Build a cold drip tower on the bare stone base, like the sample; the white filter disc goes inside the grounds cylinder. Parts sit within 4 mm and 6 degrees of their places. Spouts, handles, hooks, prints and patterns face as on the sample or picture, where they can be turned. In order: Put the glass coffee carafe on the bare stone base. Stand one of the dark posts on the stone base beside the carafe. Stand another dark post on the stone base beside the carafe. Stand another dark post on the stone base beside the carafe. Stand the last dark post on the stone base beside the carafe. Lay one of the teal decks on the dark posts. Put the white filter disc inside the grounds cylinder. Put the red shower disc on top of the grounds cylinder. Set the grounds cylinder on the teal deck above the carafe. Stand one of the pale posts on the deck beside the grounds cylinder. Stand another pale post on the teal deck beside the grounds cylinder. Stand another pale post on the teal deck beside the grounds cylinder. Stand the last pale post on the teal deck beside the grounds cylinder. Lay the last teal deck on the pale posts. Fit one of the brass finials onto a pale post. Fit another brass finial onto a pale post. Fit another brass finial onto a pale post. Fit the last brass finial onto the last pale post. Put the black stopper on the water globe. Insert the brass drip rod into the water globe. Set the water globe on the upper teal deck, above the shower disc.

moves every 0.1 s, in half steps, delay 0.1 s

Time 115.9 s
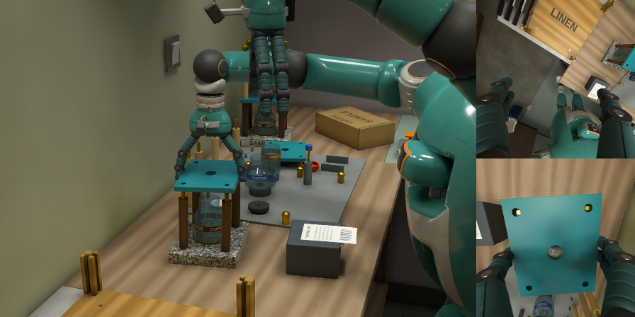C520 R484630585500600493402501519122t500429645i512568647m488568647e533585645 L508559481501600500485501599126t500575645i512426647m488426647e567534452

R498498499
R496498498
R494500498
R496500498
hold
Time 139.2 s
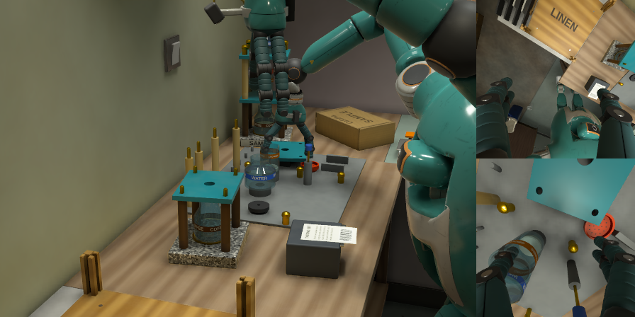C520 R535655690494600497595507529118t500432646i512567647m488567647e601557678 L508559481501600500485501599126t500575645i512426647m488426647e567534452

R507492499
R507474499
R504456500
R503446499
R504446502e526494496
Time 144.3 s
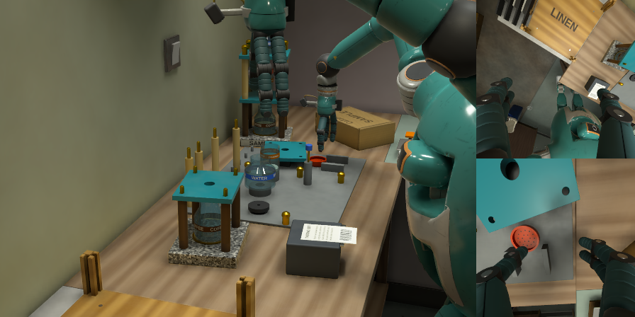C520 R567658725501600500536500593078t500448646i512542647m488544647e609559679 L508559481501600500485501599126t500575645i512426647m488426647e567534452

R483500469500490500500t500509500i500496500m500495500
R480502470500490500500t500509500i500496500m500497500
R482502470500490500500t500499500i500498500
R483502469500492500500t500504499i500493499m500493499
R484502471500492500500t500502500i500499500m500499500
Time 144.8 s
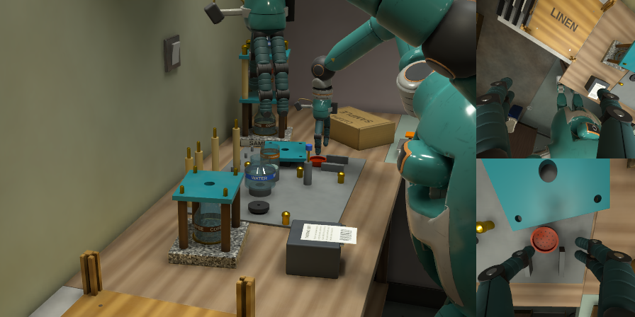C520 R562659716500600500527500596063t500457646i512538647m488538647e610558678 L508559481501600500485501599126t500575645i512426647m488426647e567534452

R487502475500494500500t500509499i500495499m500495499
R493502486500496500500t500502500i500502500m500502500
Rt500501500
hold
hold
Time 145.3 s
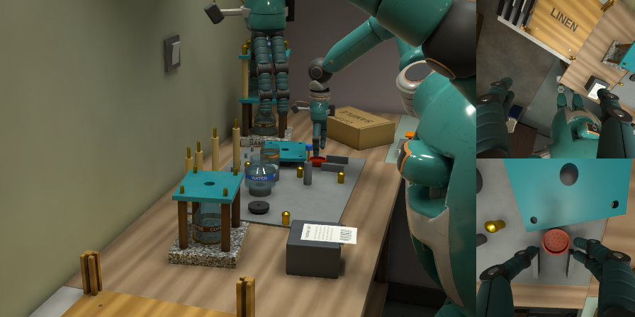C520 R560659712500600500523500597056t500462645i512536646m488536646e610557678 L508559481501600500485501599126t500575645i512426647m488426647e567534452

R500518500
R499536502
R497540501
R500534500
R500520500
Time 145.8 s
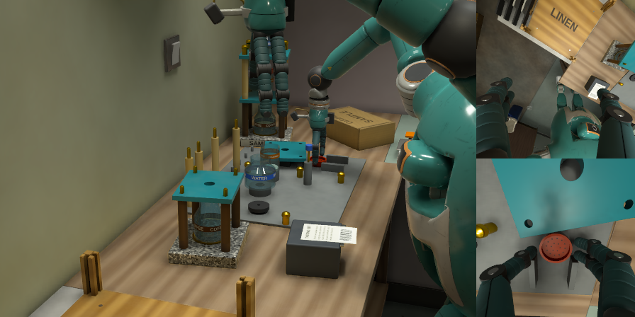C520 R560666712500600500523500597057t500462645i512536646m488536646e606559679 L508559481501600500485501599126t500575645i512426647m488426647e567534452

R500506500
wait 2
Rt500504500i500496500m500496500
Rt500505500i500495500m500495500
Rt500505500
Rt500505500i500495500m500495500
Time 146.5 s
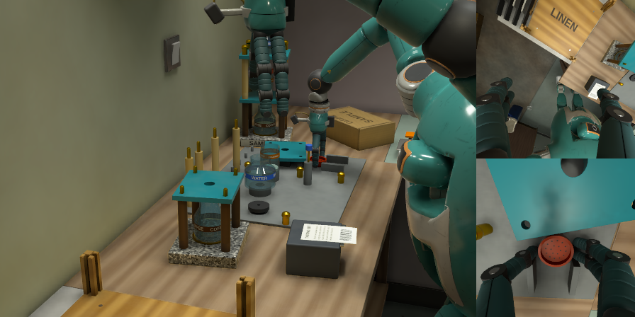C520 R560668712500600500523500597052t500465645i512534646m488534646e605559679 L508559481501600500485501599126t500575645i512426647m488426647e567534452

Rt500499500m500501500
Rt500504499i500498500m500497500
Rt500513497i500492499m500491498
Rt500522494i500486497m500484497
R500498500t500523493i500484496m500483496
R500480500i500483496m500481496
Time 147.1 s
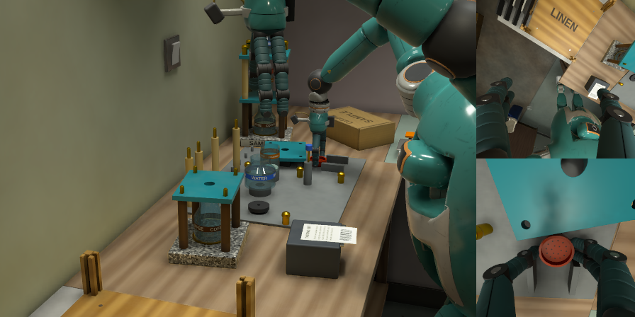C520 R560668712500600500523500597047t500467645i512531646m488533646e605559679 L508559481501600500485501599126t500575645i512426647m488426647e567534452

R497460497
R488436488
R475422478i500483496
R457424464
R444434454e503494497
